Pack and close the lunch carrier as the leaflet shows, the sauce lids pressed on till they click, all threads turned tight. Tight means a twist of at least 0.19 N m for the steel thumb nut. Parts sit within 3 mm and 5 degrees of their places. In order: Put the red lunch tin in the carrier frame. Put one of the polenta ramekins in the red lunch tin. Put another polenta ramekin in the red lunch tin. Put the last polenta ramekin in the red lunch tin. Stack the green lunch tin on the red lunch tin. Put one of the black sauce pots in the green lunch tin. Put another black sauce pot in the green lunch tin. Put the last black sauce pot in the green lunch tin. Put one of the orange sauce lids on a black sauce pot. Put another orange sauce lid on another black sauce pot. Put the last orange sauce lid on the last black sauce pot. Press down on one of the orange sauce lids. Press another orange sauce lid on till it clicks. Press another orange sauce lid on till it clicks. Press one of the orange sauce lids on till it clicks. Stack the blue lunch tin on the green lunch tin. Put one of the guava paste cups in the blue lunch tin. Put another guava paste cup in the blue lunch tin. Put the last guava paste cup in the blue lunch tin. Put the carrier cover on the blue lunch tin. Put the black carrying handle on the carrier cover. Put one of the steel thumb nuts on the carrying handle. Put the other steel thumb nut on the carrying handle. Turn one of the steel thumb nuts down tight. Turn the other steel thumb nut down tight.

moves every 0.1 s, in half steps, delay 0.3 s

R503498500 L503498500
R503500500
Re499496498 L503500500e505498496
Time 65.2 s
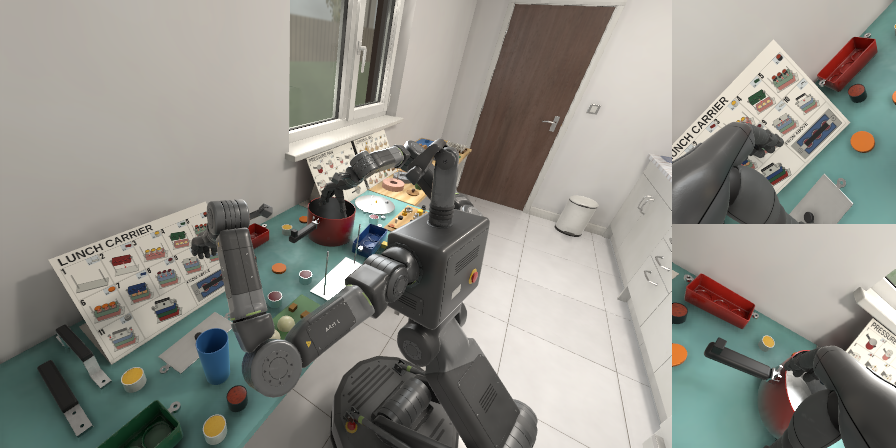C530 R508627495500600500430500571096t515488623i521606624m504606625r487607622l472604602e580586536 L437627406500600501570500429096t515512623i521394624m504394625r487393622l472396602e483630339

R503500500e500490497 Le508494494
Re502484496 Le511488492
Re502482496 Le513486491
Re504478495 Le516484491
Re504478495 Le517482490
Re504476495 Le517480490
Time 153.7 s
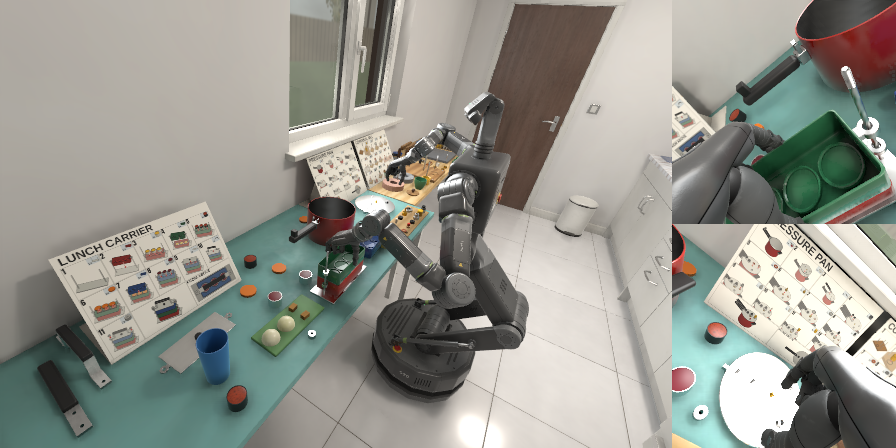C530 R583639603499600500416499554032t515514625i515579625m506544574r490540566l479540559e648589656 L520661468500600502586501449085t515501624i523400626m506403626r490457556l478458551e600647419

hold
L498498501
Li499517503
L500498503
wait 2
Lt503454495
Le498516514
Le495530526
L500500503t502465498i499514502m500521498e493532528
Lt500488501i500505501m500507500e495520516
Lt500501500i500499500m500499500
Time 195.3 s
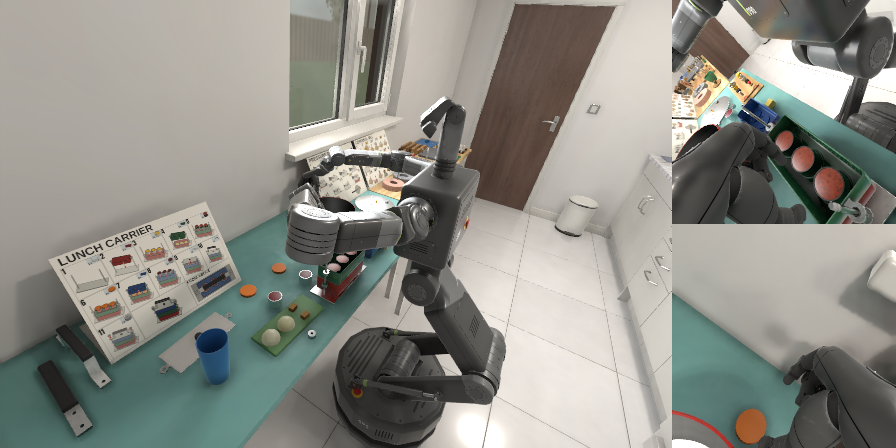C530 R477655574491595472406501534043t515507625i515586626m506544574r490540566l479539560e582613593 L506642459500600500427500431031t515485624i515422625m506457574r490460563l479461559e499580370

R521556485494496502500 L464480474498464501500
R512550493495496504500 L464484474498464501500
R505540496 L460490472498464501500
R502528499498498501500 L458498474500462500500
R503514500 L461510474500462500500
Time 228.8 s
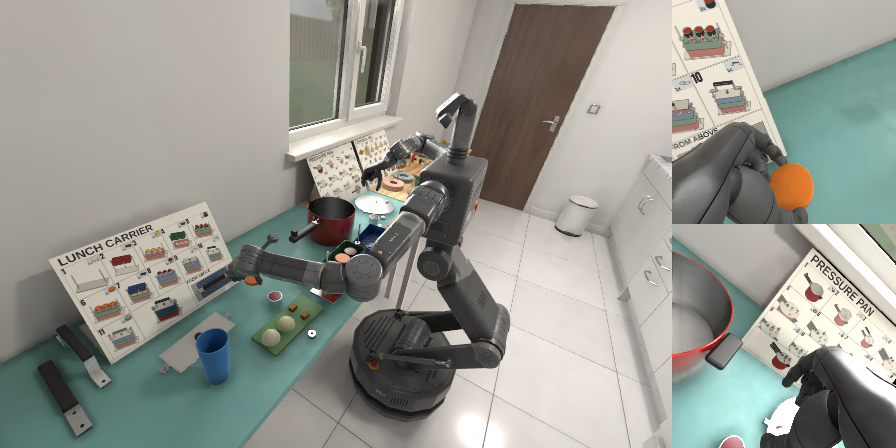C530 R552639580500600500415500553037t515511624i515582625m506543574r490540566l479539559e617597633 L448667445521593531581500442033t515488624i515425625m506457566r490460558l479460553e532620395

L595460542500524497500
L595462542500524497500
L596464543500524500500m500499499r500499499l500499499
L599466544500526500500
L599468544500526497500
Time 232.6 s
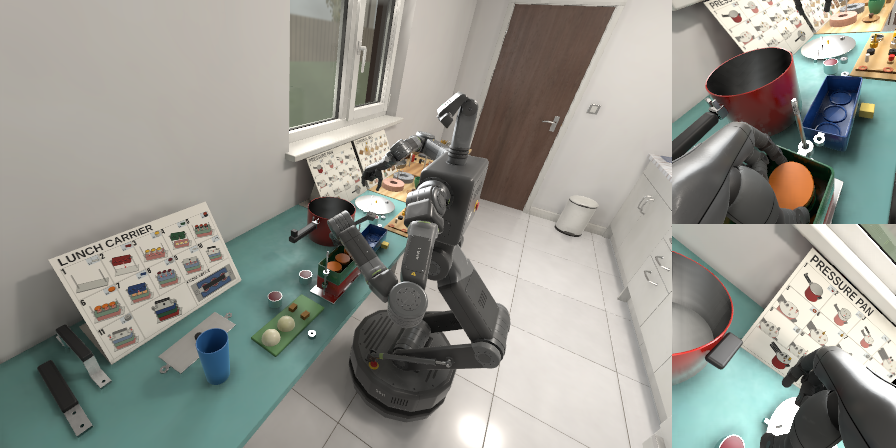C530 R552639580500600500415500553037t515511624i515582625m506543574r490540566l479539559e617597633 L527660480535593512530501405033t517488624i516425625m506455562r490457556l478458551e558636390

Lt499493500i500505500
Lt499500500i500501500
Lt500501500i500499500
Lt500502500i500499500
L500500503t500502500i500498500
hold
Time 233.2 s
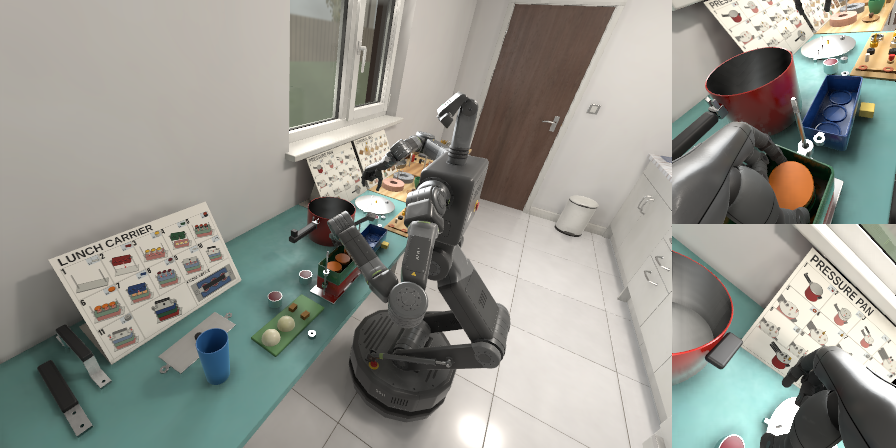C530 R552639580500600500415500553037t515511624i515582625m506543574r490540566l479539559e617597633 L527660480535593512530501405035t517489625i516424625m506455562r490457556l478458551e558636390

L501490502
L501476502i500497500m500501503r500501502l500501501
L501462502t499498500i500497500m500501507l500500503
L498456501t499497500i500497500m500501508r500502506l500501504
L498458501m500501507r500501504l501502506
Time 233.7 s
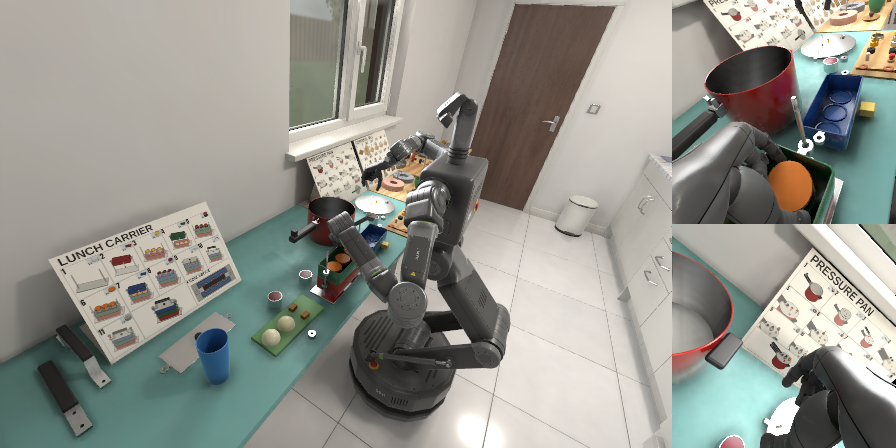C530 R552639580500600500415500553037t515511624i515582625m506543574r490540566l479539559e617597633 L527660480536593512530500405038t517492625i516422625m506455562r490457556l478458551e557635390

L501462502t499498500m500500505
L501474502r500500502l500500503
L501488502m500500502r500500502l500500502
hold
Lm500500501r500500502l501501502
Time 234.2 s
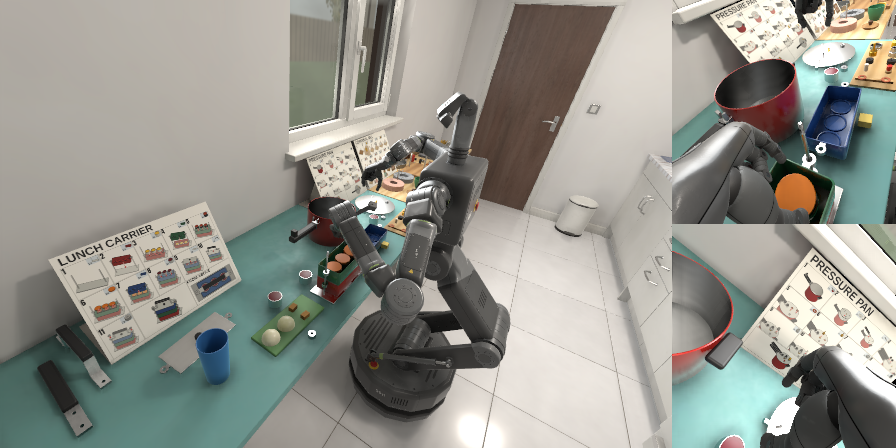C530 R552639580500600500415500553037t515511624i515582625m506543574r490540566l479539559e617597633 L527650480535593512530500405036t516489625i515418625m506457572r490459561l478460557e554633390

Lr500500502
Lt504498500i500496500m500500502
Lt530482498i501484499m499501515r500503505l500500501
Lt551458486i505463491m498472545r498493533l499500514
Lt550437468i507452481m497419544r494453555l492479540
Lt521429455i509456475m499397516r492407537l483436538
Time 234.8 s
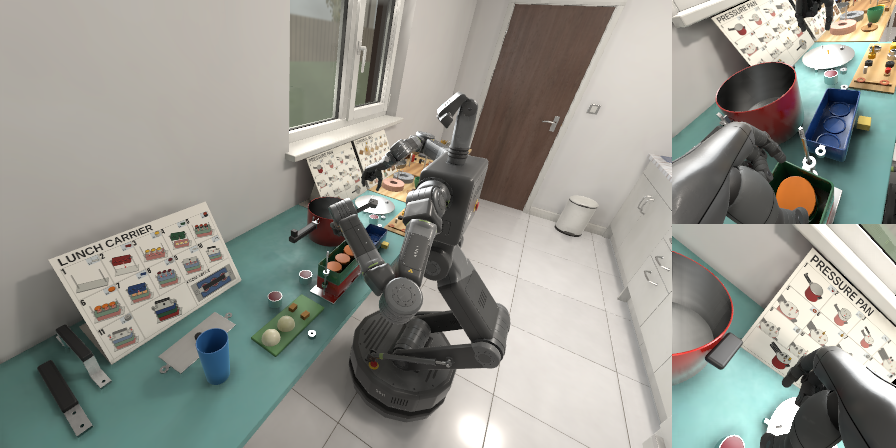C530 R552639580500600500415500553037t515511624i515582625m506543574r490540566l479539559e617597633 L527649480536593512530500405036t517488625i515416625m506457575r490459565l479461560e553633390

Lt489441460i507475481m500419488r493406505l480422514
Lt485467477i505489489r499440482l484438489
Lt493490492i501500500m500492494
Lt498507506i494522518m500519511r501505503l498494495
Lt494522513i490555529m500567516r502549517l502516509
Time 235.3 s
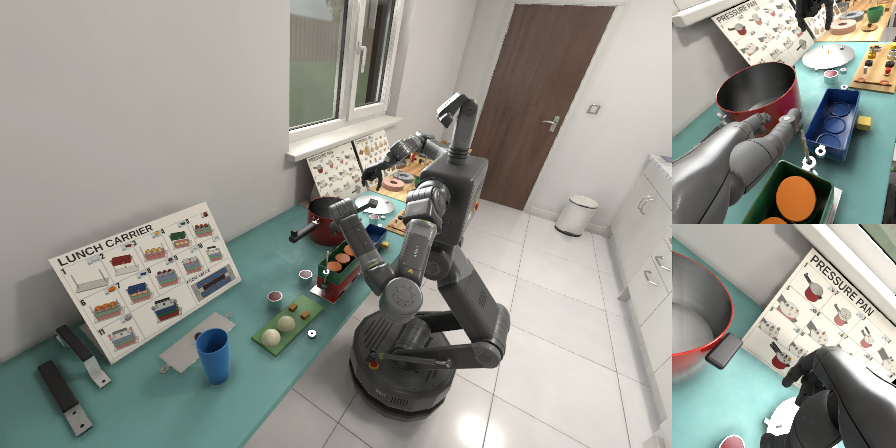C530 R552639580500600500415500553037t515511624i515582625m506543574r490540566l479539559e617597633 L527649480536593512530500405028t561399576i526360600m504353609r482365607l459388595e553633390

Lt482535513i492581523m501597484r506590495l512559511
Lt470544502i496569509m502581458r506585462l519577481
Lt471538494m502540455r504551449l516560461
Lt480525495i501513498m501509477l510525461
Lt490510496i500503499r501502489l504503482
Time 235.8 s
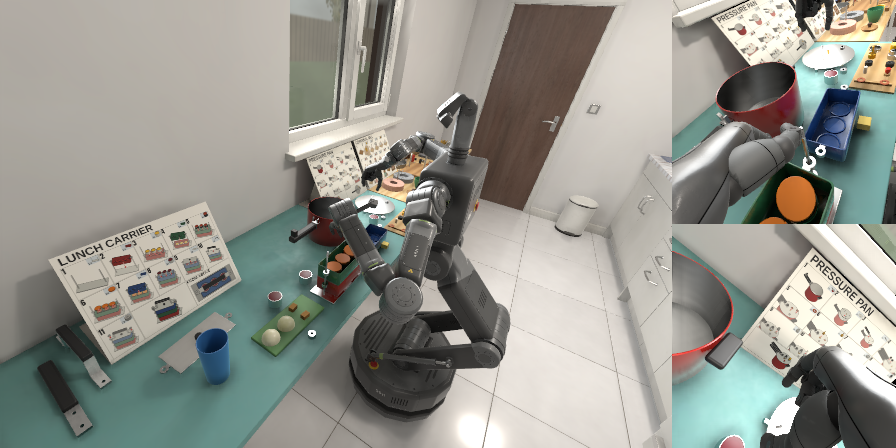C530 R552639580500600500415500553037t515511624i515582625m506543574r490540566l479539559e617597633 L527649480536593512530500405000t548423588i516422629m505435613r488430615l465418603e553633390

Lt496503498i500503499m500501495r500500494l501500494
L498506501500506500500t498502499i500504499m500500496r500500496
L497518502500514500500t498502499
L496530505500520500500t499501499i500502499
L494538505500522500500t499500499
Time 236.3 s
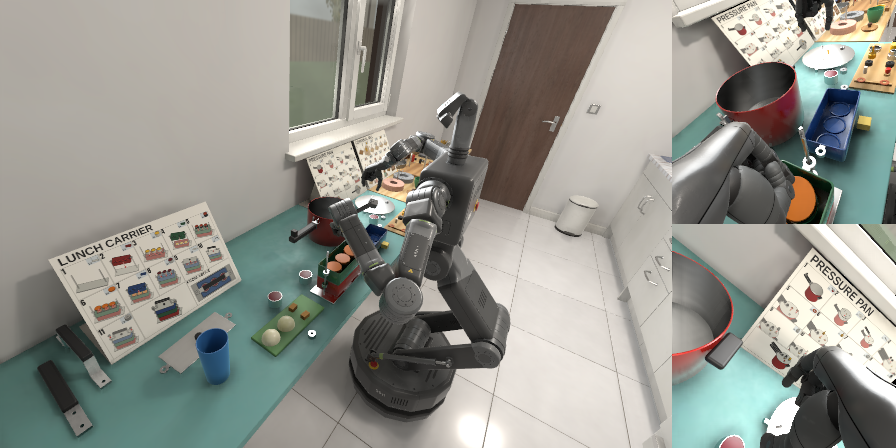C530 R552639580500600500415500553037t515511624i515582625m506543574r490540566l479539559e617597633 L527649480536593511529500404000t523455582i517450625m506457575r490460567l478461560e553633390

L495538504500518500500t499500499
L500534503500510500500
L501530502
L503536498i499496502
L502540496i499493503
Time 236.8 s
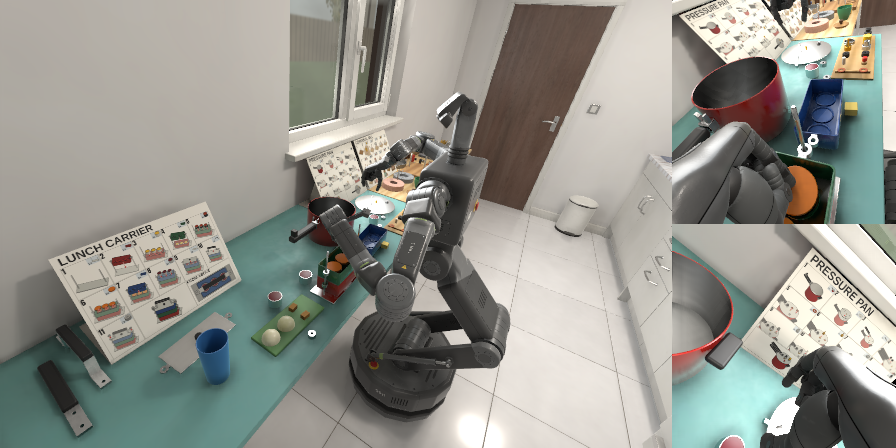C530 R552639580500600500416500553037t515511624i515582625m506543574r490540566l479539559e617597633 L526658481537593506514501401000t521456580i518455623m506456575r490460566l478461560e549631390

L502536493
L501522494i497486507
L499502496i496478510
L499486498i496480510
L501478502i496476509
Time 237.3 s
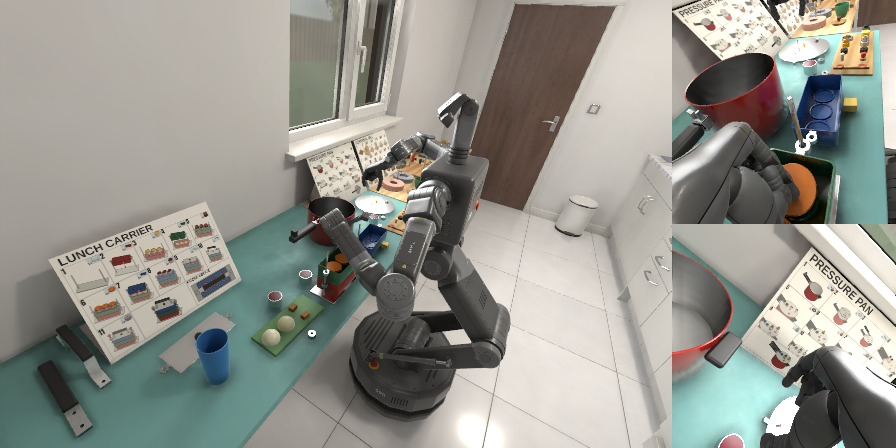C530 R552639580500600500415500553037t515511624i515582625m506543574r490540566l479539559e617597633 L526661481537593505513500401000t521457580i521469616m506456575r490460566l478461560e549631390

L493476490497496500500i497483505
L478482467488490497500i499496501
L469494448482486496500i501506498
L464500442479486495500
L472510456482490496500i501506499
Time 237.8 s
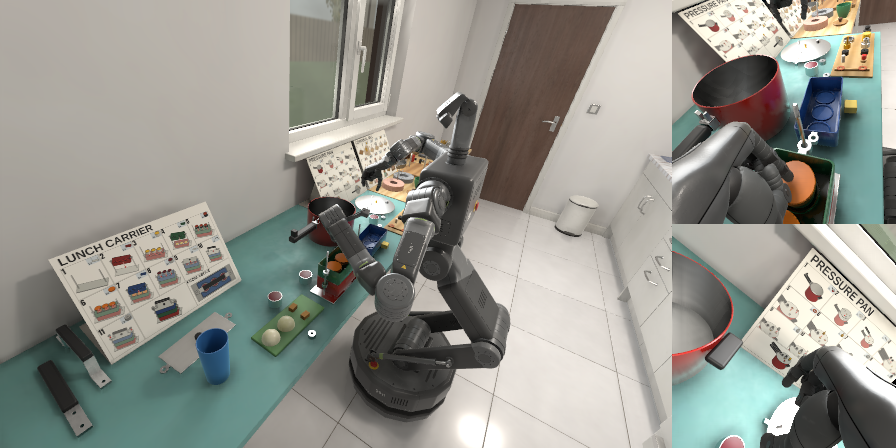C530 R552639580500600500416500553037t515511624i515582625m506543574r490540566l479539559e617597633 L525656479537593504515498401000t521456580i516443627m506456575r490460566l478461560e549630390

L486520481
L498528497496498501500
L501530502e508500497
L503532500i499498501
L504532495i499494502
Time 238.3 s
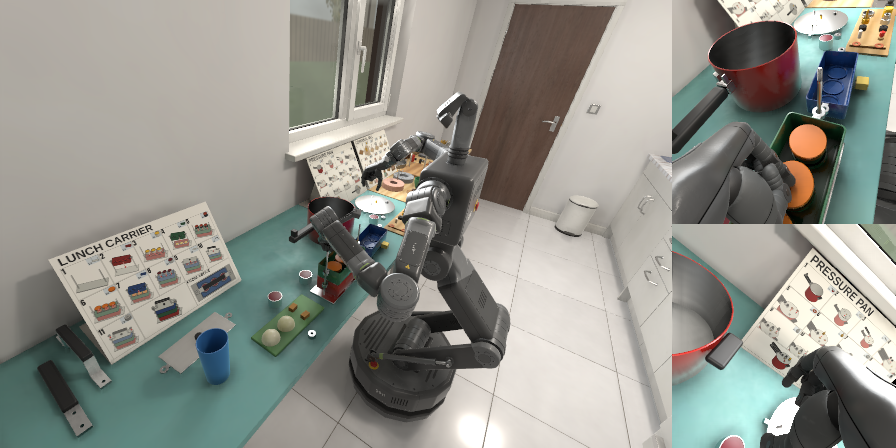C530 R552639580500600500415500553037t515511624i515582625m506543574r490540566l479539559e617597633 L519659468540591496524485404000t521456580i518454624m506456575r490460566l478461560e550629389

L503522490
L504504489i498488505
L504490489i498488505
L504478492i498489504
L495476486498496504500i498492502
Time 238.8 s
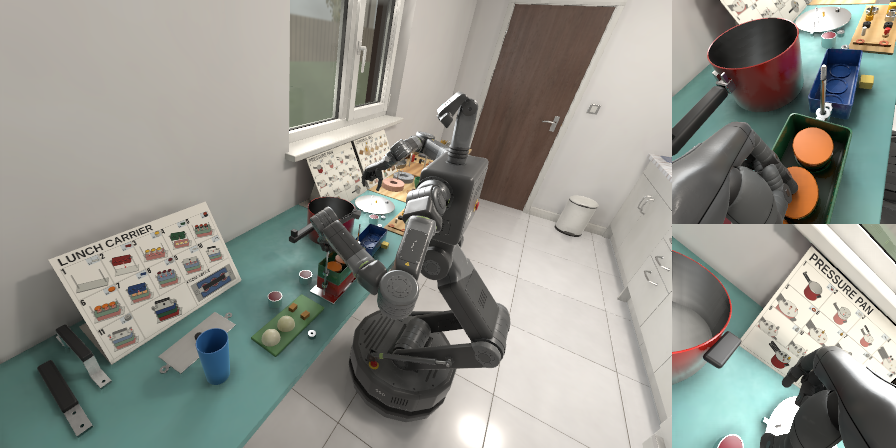C530 R552640581500600499416500554037t515511624i515582625m506543574r490540566l479539559e617597633 L518660469540592495524484404000t521456580i518458622m506456575r490460566l478461560e550628389

L482484469495486514500i499500500
L472494451493478520500i501504499
L468502444491476522500
L475512456492482516500
L487524479
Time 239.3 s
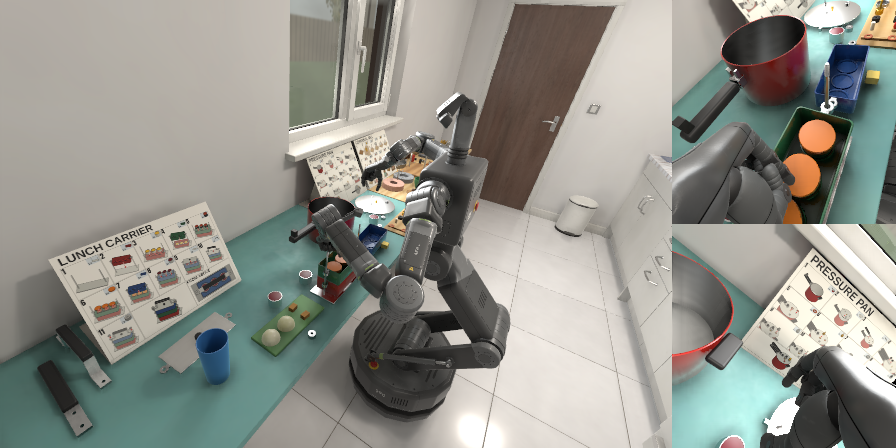C530 R552639580500600500415500553037t515511624i515582625m506543574r490540566l479539559e617597633 L515656461533594496534484407000t521456580i517451625m506456575r490460566l478461560e556632388

L496528498
L498532501
L502534499i499496501
L505532494i499495502
L506524491i498489504
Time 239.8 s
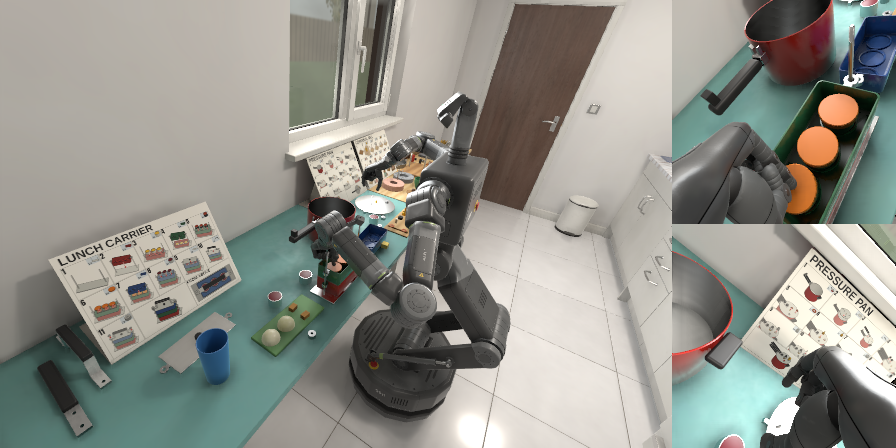C530 R552639580500600500416500554037t515511624i515582625m506543574r490540566l479539559e617597633 L511659456526597495543484411000t521456580i518457623m506456575r490460566l478461560e561635388

L506508491499500498500i497487505
L506494491i497487505
L504482495i498488504
L500480500i498491503
L500486503i500499500
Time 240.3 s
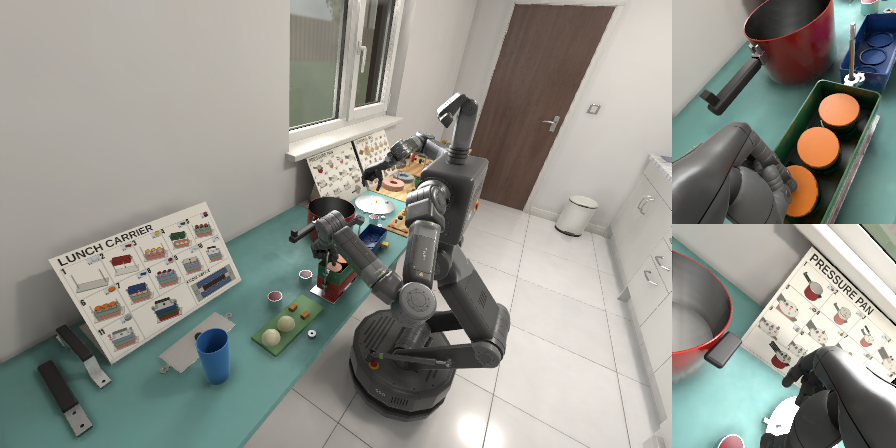C530 R552639580500600500415500553037t515511624i515582625m506543574r490540566l479539559e617597633 L511659456526597494543483411000t521456580i518454624m506456575r490460566l478461560e561635388

Li501504499
hold
Li500501500
L501498502500502500500
L501498502499504498500
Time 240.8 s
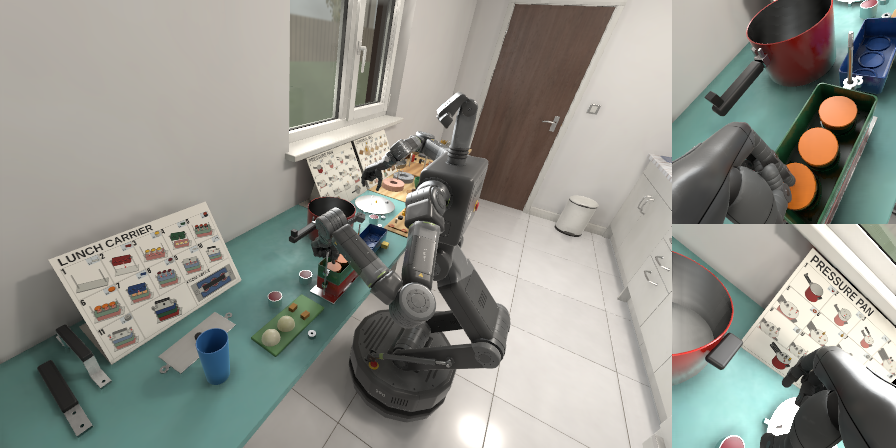C530 R552639580500600500415500553037t515511624i515582625m506543574r490540566l479539559e617597633 L511657455526596495543484411000t521456580i517452625m506456575r490460566l478461560e561635388

L501506502
L500520503
L500532503
L501538502e514506499
L503540498i499496501e516504498
L507538492i499495502
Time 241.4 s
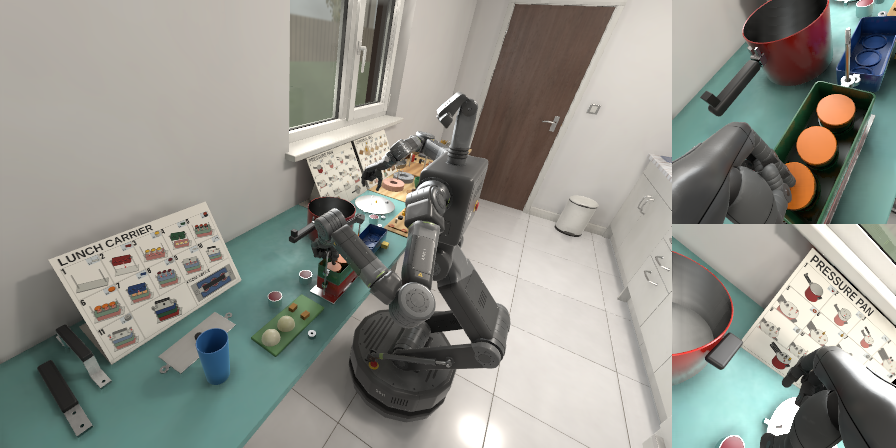C530 R552639580500600500415500553037t515511624i515582625m506543574r490540566l479539559e617597633 L511658455526596494541483410000t521456580i517452625m506456575r490460566l478461560e560635388

L509524488498502497500i498492504
L509502486i498487506
L509486488
L505478494i497485505
L502476499i498490503
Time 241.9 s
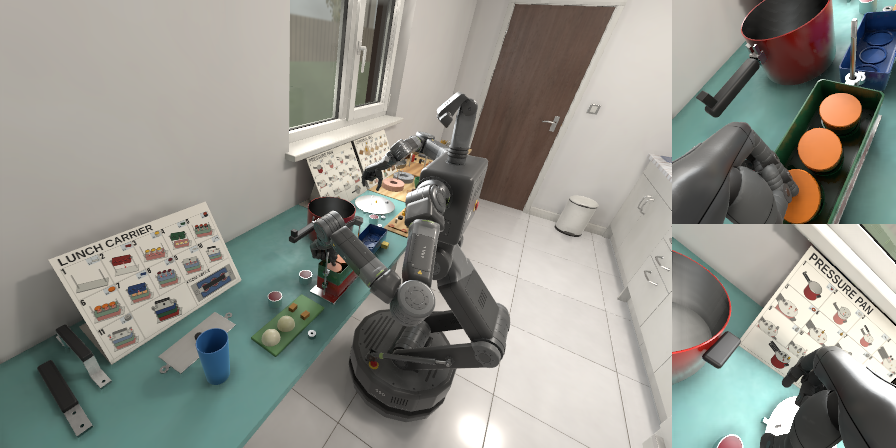C530 R552640581500600499416500554037t515511624i515582625m506543574r490540566l479539559e617597633 L510661457525597494541483410000t521456580i519464619m506456575r490460566l478461560e560634388

L501484504i499497501
Li500502499
Li501503499
L500498500
Ri500502500m500500501 Li500501500
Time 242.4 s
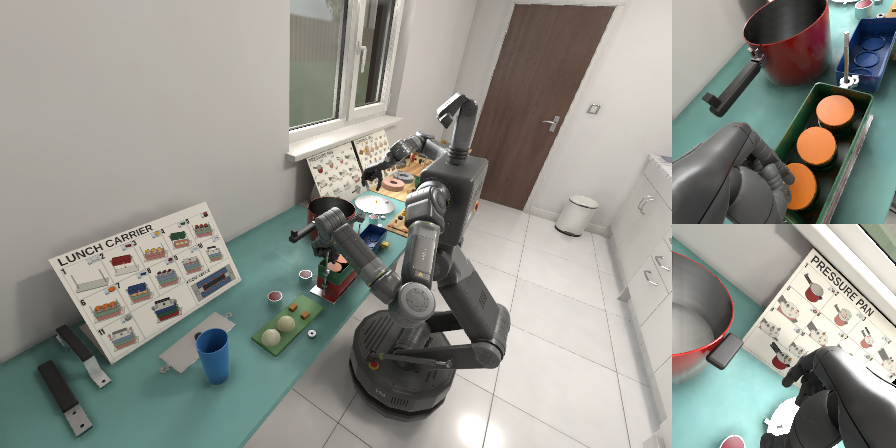C530 R552639580500600500415500553037t515511624i515582625m506543574r490540566l479539559e617597633 L512656455526596494541483410000t521456580i517449626m506456575r490460566l478461560e560633388

Rt500495501i502508501m499501512
Rt500487501i505515501m498513534
Rt501480499i506517500m499544548
Rt501482498i506516498m501558539
Ri504509498m502550518
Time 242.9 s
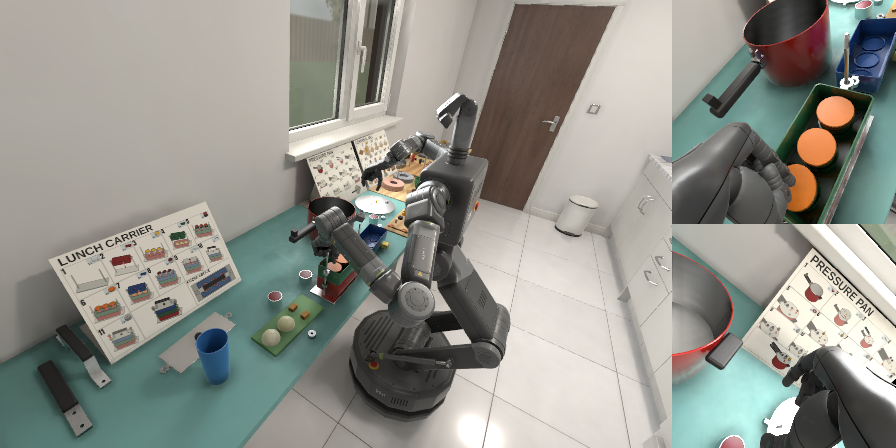C530 R552639580500600500415500553039t514510625i515584626m506543576r490540566l479539559e617597633 L511656455526596494541483410000t521456580i517452625m506456575r490460566l478461560e560633388

Rm501527502
Rm500510499
Ri501501500
hold
L500490503
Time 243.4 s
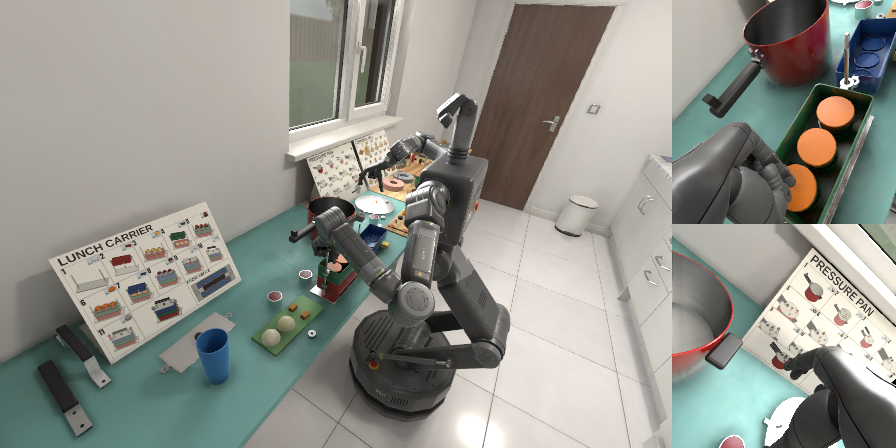C530 R552639580500600500415500553096t515488623i523605624m506604626r490540566l479539559e617597633 L511656455526596494541483410000t521456580i517452625m506456575r490460566l478461560e560633388

L500478503
L501462502501502502500
L501450502500504503500
L502434499501506504500
L502418496502510506500
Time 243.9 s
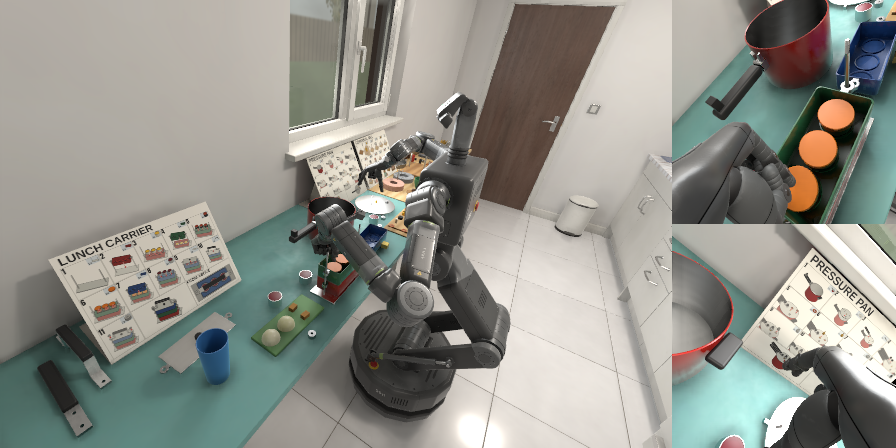C530 R552639580500600500415500553096t516488623i524605625m506606625r490540566l479539559e617597633 L511652455526596494540483410000t521456580i517452625m506456575r490460566l478461560e558632388

L502408489502514509500
L503404480503516510500
L501426457503518510500e490486497
L502464432504520509500e526496488
L502508419506520511500e561508482
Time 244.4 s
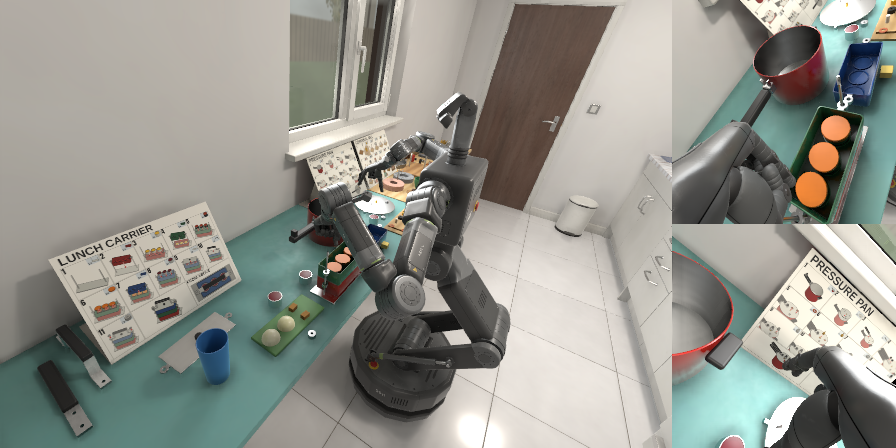C530 R552639580500600500415500553096t516488623i524605625m506606625r490540566l479539559e617597633 L512631452518598493532488406000t521456580i517452625m506456575r490460566l478461560e550627388

L502546419506520511500e583512481
L501570427506518511500e591512485
L501580437504518509500e579524496
L502582452504516509500e560532508
L501580467503514508500
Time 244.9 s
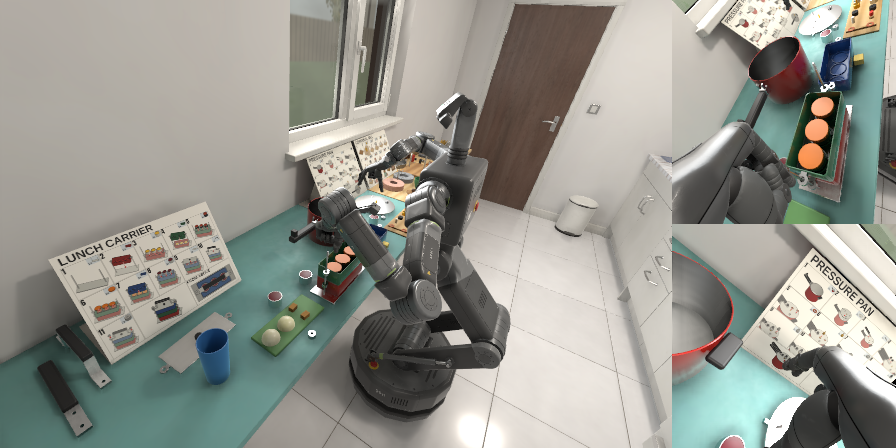C530 R552639580500600500415500553096t516488623i524605625m506606625r490540566l479539559e617597633 L511635433507600497516496401000t521456580i517452625m506456575r490460566l478461560e566629385

L499568481502510506500
L500554493501506504500
L502532499500504503500
hold
hold
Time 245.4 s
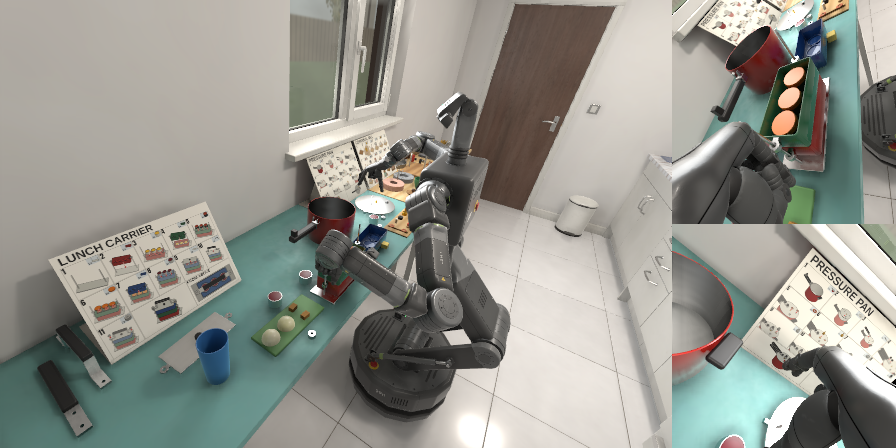C530 R552639580500600500415500553096t516488623i524605625m506606625r490540566l479539559e617597633 L511653424501600500506500400000t521456580i517452625m506456575r490460566l478461560e576635387

hold
hold
L500476503502502499500
L500452507500504497500
L503428520500508493500
L508414538498510491500
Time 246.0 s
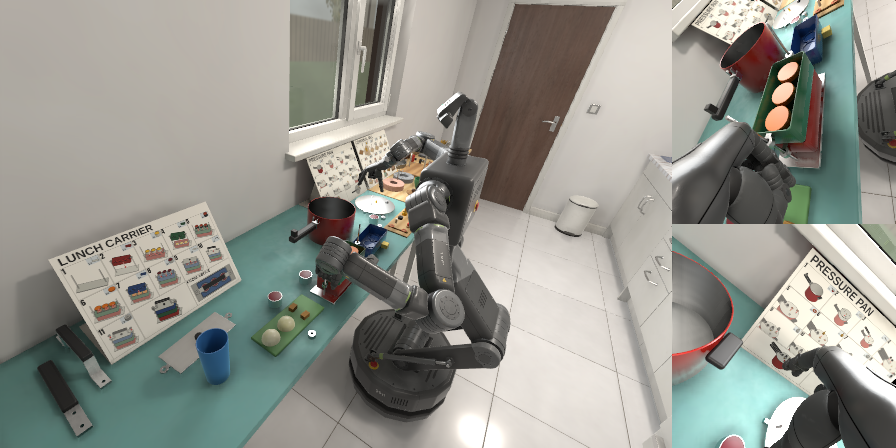C530 R552639580500600500416500553096t516488623i524605625m506606625r490540566l479539559e617597633 L512656424500600500505500400000t521456580i517452625m506456575r490460566l478461560e578637387

L515426564500514490500
L522450583499516488500e453464490
L525478598501516487500e455462493
L528502601499516486500
L528520601499516486500
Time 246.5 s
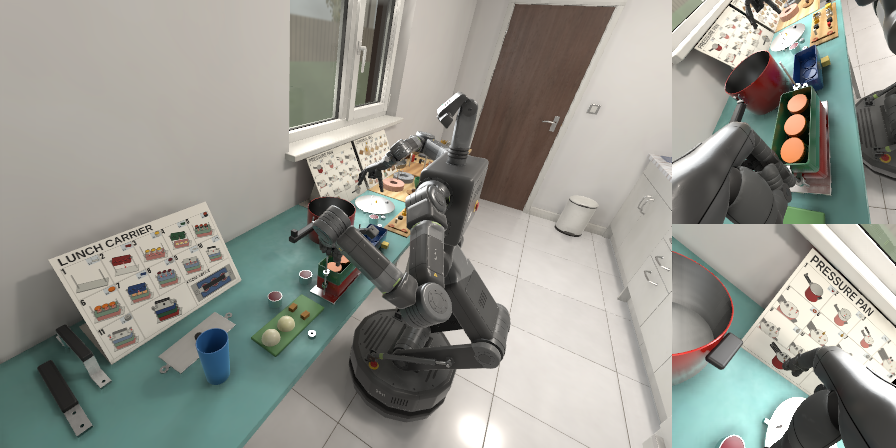C530 R552639580500600500415500553096t516488623i524605625m506606625r490540566l479539559e617597633 L514638434506600500495500400000t521456580i517452625m506456575r490460566l478461560e567630385

L526528600499516488500
L526534600500514490500
L525538598500514490500
L522538591500512490500
L521540579500510493500
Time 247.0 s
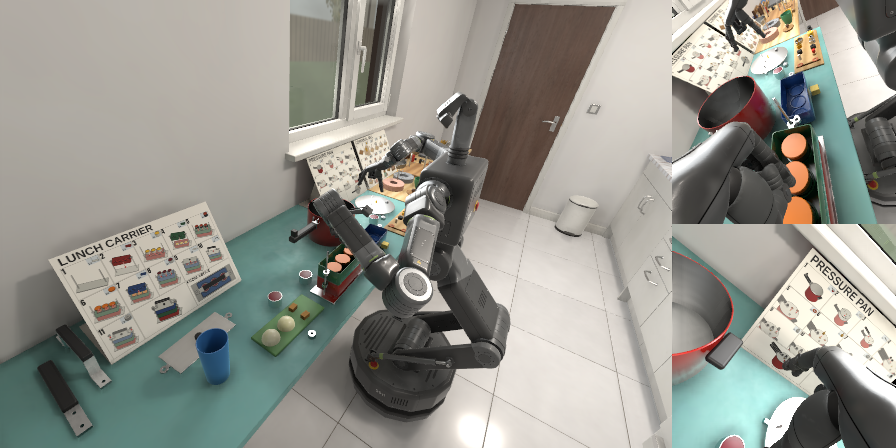C530 R552639580500600500416500553096t516488623i524605625m506606625r490540566l479539559e617597633 L522642462519598495479499402000t521456580i517452625m506456575r490460566l478461560e550618385

L516538558501506494500
L510536537502504496500
L504536519
L502536506
L500534500
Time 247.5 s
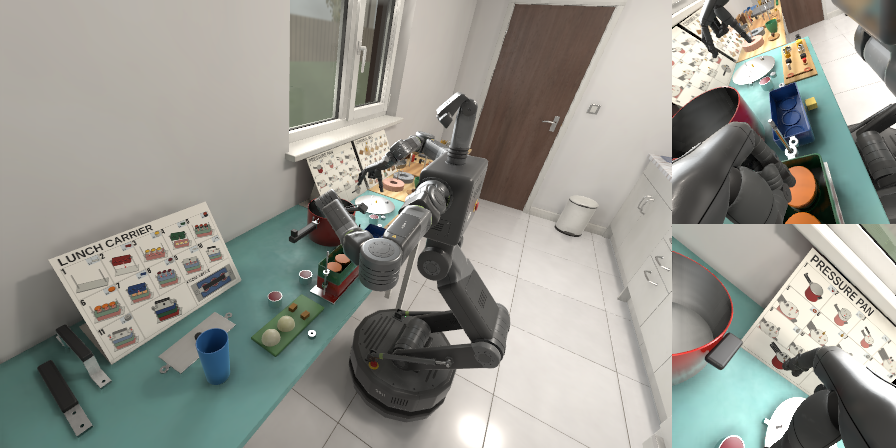C530 R552639580500600500415500553096t516488623i524605625m506606625r490540566l479539559e617597633 L527652480525596492471500404000t521456580i517452625m506456575r490460566l478461560e534603391

L500532500
L501528502
L502532499
L499536496
L498538491i499495502
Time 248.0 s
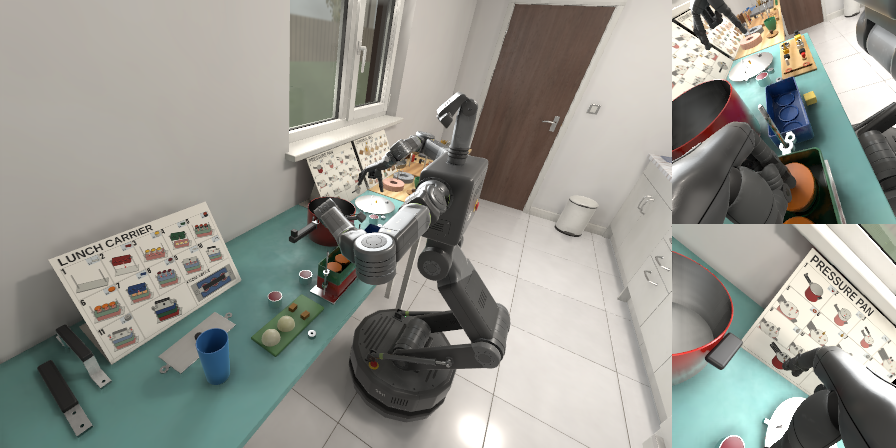C530 R552639580500600500415500553096t516488623i524605625m506606625r490540566l479539559e617597633 L527659481525597493471501404000t521456580i518455624m506456575r490460566l478461560e533602391

L498538487i498490504
hold
L495502496500500500500i498487505
Li498486505
Li498487504
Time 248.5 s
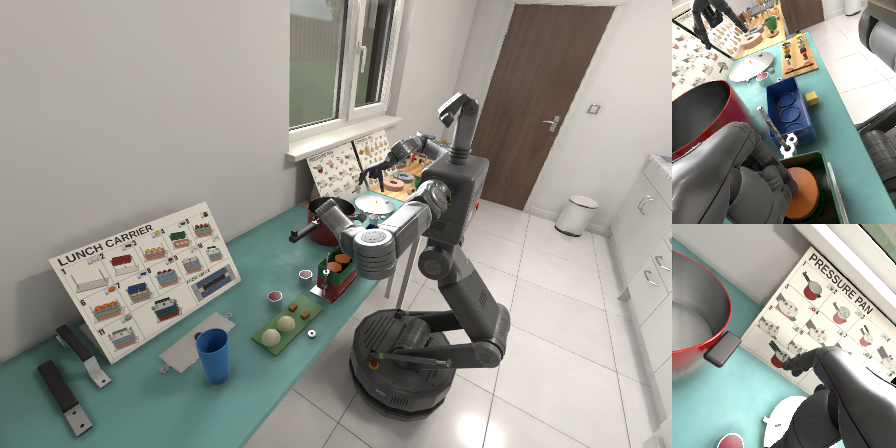C530 R553639581500600499416500554096t516488623i524605625m506606625r490540566l479539559e617597633 L527660483524597494471501404000t521457580i519461621m506456575r490460566l478461560e531601392

Li498488503
hold
L501506502
L500504500
L500502500
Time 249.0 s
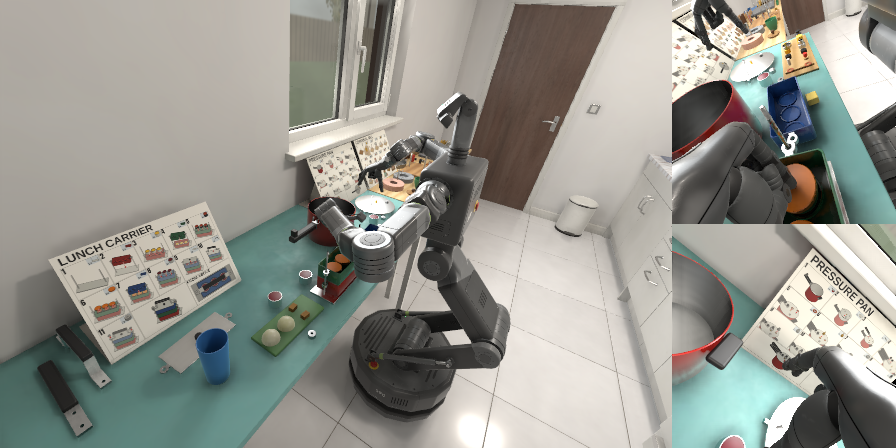C530 R552639580500600500415500553096t516488623i524605625m506606625r490540566l479539559e617597633 L527659482524597494471501404000t521456580i518455623m506456575r490460566l478461560e532601392

L500500500i498488503
L500498500i498488503
Li498488503
L501490502i498488503
L501478502
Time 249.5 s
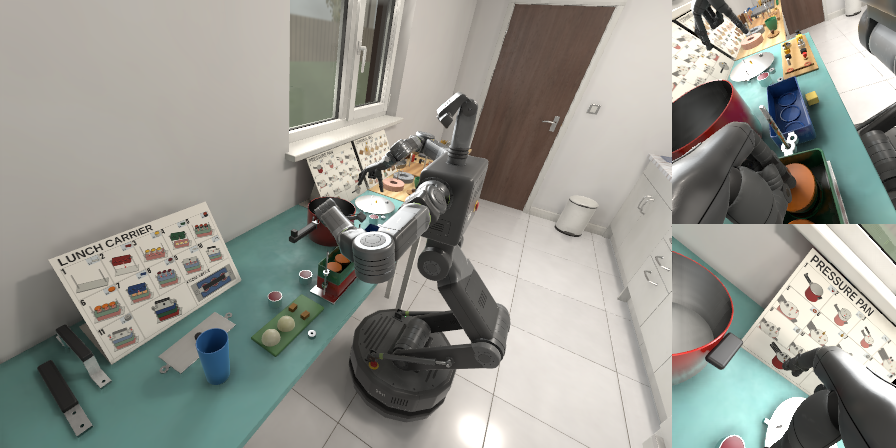C530 R552639580500600500415500553096t516488623i524605625m506606625r490540566l479539559e617597633 L527659482525597494471501404000t521456580i517453624m506456575r490460566l478461560e532601392

R501500502 L493466498i500499500
L481460491501498502500i501507498
L461462481502498506500i501508498
L444466472502498509500i501504499
L426470463502496513500
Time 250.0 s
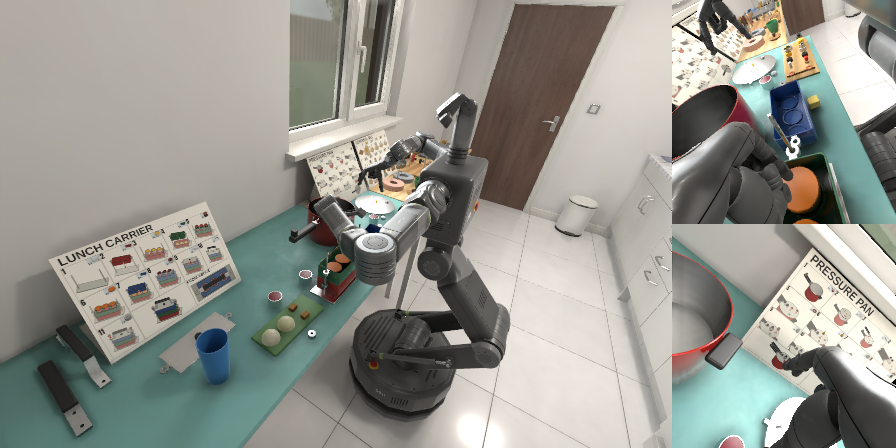C530 R552639580500600500415500553096t516488623i524605625m506606625r490540566l479539559e617597633 L525653481524597494472501404000t521456580i517448626m506456575r490460566l478461560e534603391

L414474457502496516500
L406480453503494518500
L406490453503494518500e500498500
L418512459502496516500e499490498
L432538465501496514500
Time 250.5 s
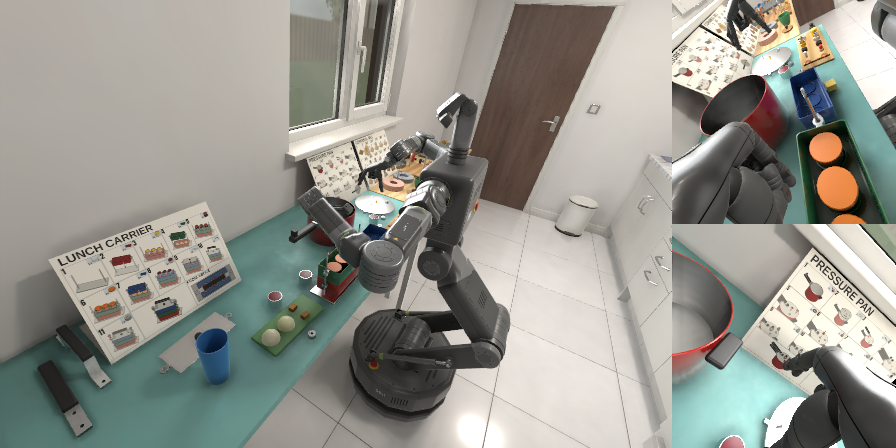C530 R552639580500600500415500553096t516488623i524605625m506606625r490540566l479539559e617597633 L507646472514599497474501403000t521456580i518452625m506456575r490460566l478461560e536606390

L456550478501496512500
L477548489502498509500
L493534498
L501514502
hold
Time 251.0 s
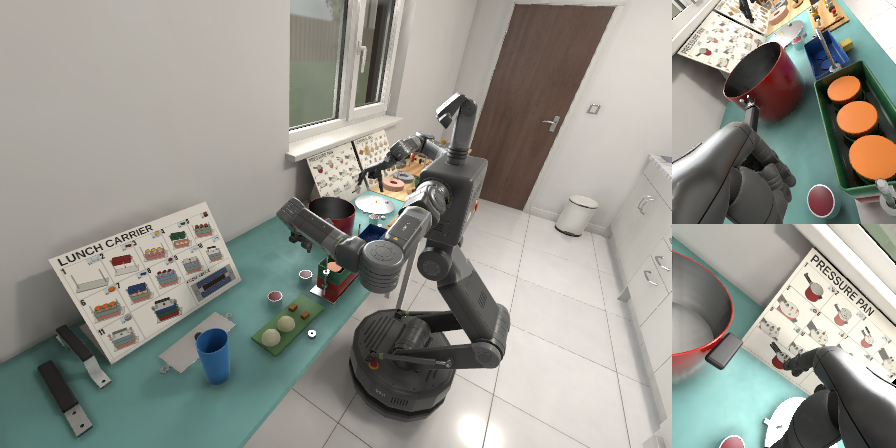C530 R552639580500600500416500553096t516488623i524605625m506606625r490540566l479539559e617597633 L489653462502600500479501402000t521456580i518452625m506456575r490460566l478461560e537606389

hold
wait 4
L502496503
hold
hold
hold
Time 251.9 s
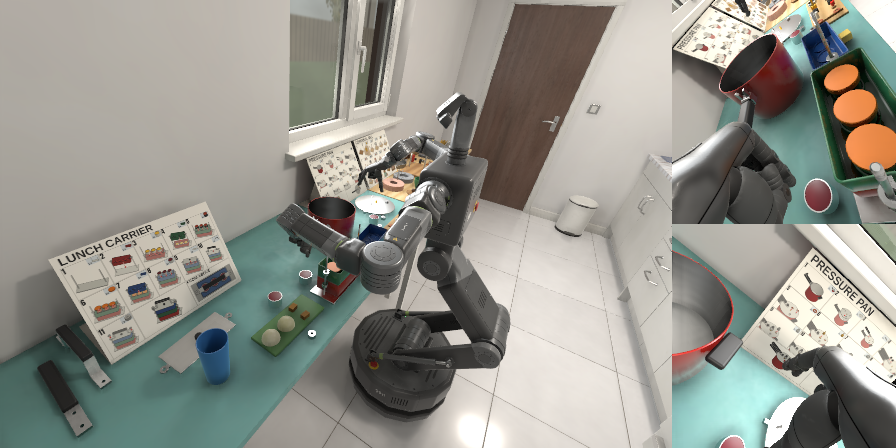C530 R552639580500600500415500553096t516488623i524605625m506606625r490540566l479539559e617597633 L488656462501600501478501402000t521456580i518452625m506456575r490460566l478461560e537607389

B499503498
B495511495
B491521491
B487531487
B484540484
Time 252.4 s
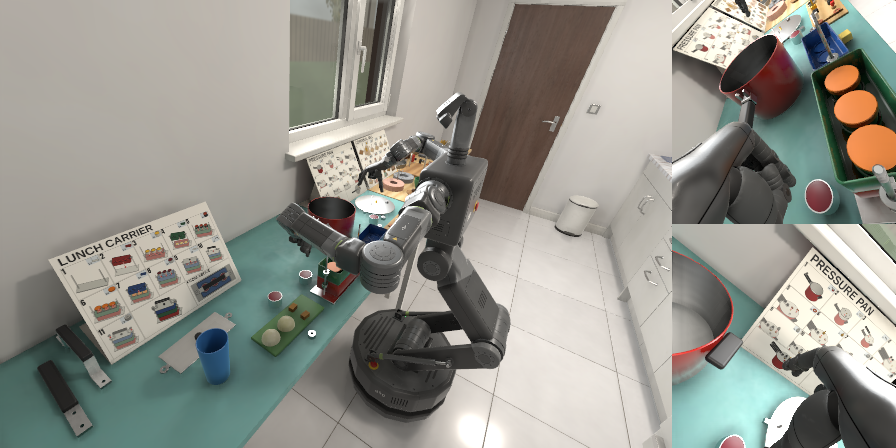C530 R552639580500600500416500554096t516488623i524605625m506606625r490540566l479539559e617597633 L488656462501600500478500402000t521456580i518452625m506456575r490460566l478461560e537607389

B481547481
B479553478
B478556476
B477559475
B476560474
